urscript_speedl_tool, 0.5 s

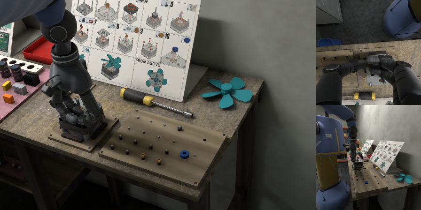R -245 701 850, -1 100 0, -81 0 58, 0, tips 0 -12 159, 15 5 157, -15 13 161. Camera 766, -5 62 79, 100 7 0

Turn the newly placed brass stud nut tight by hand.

speedl(in_tool([-0.004, -0.009, 0.000, 0.00, 0.00, -1.17]), a=5)
rq_move(244)
set_thumb([0.000, -0.022, 0.009])
set_index([0.000, 0.011, 0.001])
set_middle([0.000, 0.030, 0.010])
